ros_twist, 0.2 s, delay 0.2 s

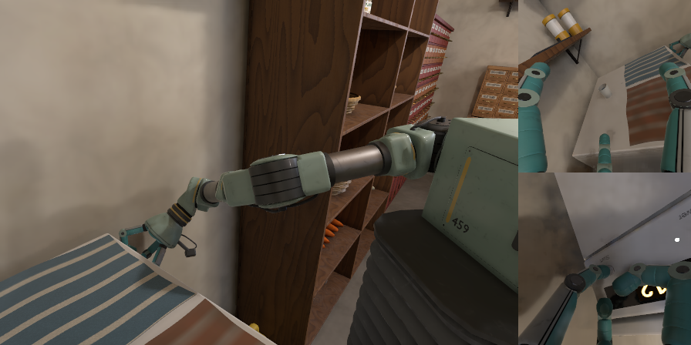R 712 -286 764, 71 35 -61, 22 72 66, 9, tips 0 0 147, 16 10 109, -17 9 108. L 459 303 1093, 83 -55 -7, -56 -83 -5, 142, tips 0 82 147, 71 -41 147, -71 -41 147. Camera 537 334 1274, -18 -90 -39, -98 17 6

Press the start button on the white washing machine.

right_twist: {linear: {x: -0.142, y: -0.112, z: 0.048}, angular: {x: 0.00, y: 0.00, z: 0.00}}
right_gripper: {position: 0.010}
right_thumb: {thumb_x: 0.000, thumb_y: 0.000, thumb_z: 0.000}
right_index: {index_x: 0.000, index_y: 0.000, index_z: 0.000}
right_middle: {middle_x: 0.000, middle_y: 0.000, middle_z: 0.000}
left_twist: {linear: {x: 0.001, y: 0.001, z: -0.001}, angular: {x: 0.00, y: 0.00, z: 0.00}}
left_gripper: {position: 0.142}
left_thumb: {thumb_x: 0.000, thumb_y: 0.000, thumb_z: 0.000}
left_index: {index_x: 0.000, index_y: 0.000, index_z: 0.000}
left_middle: {middle_x: 0.000, middle_y: 0.000, middle_z: 0.000}
